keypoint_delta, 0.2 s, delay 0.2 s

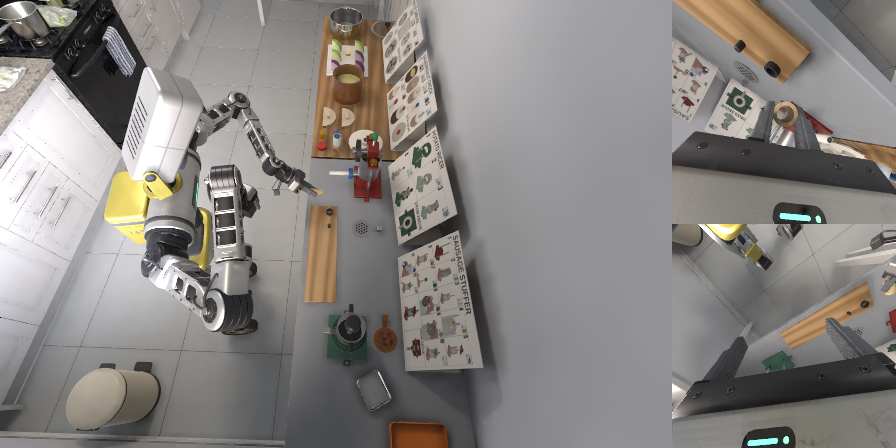R -236 780 428, 0 100 1, 38 -1 93, 110. L -59 1070 740, 77 62 -13, -14 37 92, 26. Base. Camera 1161, 3 88 48, 100 -3 0

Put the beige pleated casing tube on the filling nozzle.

R500500500 L485534596527459517513489529 B500500500
